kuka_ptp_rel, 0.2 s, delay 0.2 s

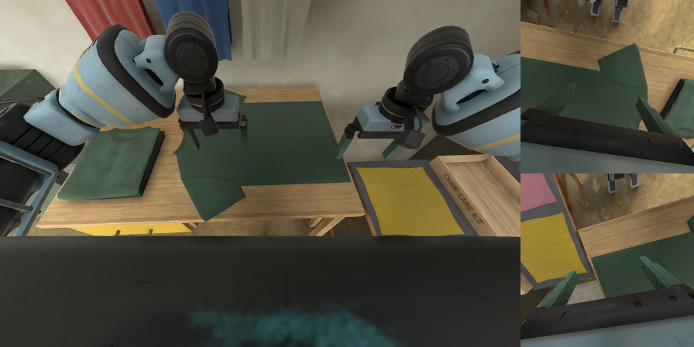R joints 90 51 -57 117 86 -110 61, 432 -257 1017, 0 0 -100, 0 100 0, 110. L joints 100 27 -68 107 85 -109 77, 447 98 1028, 0 0 -100, 1 100 0, 110. Torso joints 451. Base. Head 0 57. Camera 157 -1 1351, 54 0 -84, 0 -100 0

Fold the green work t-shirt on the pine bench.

R: PTP_REL {A1 0.03, A2 -0.04, A3 0.00, A4 0.10, A5 0.03, A6 -0.05, A7 0.13}
L: PTP_REL {A1 -0.02, A2 0.10, A3 0.04, A4 0.14, A5 0.03, A6 0.00, A7 0.04}
SET_base({forward 0.9, left -1.0, turn_left 0.00})
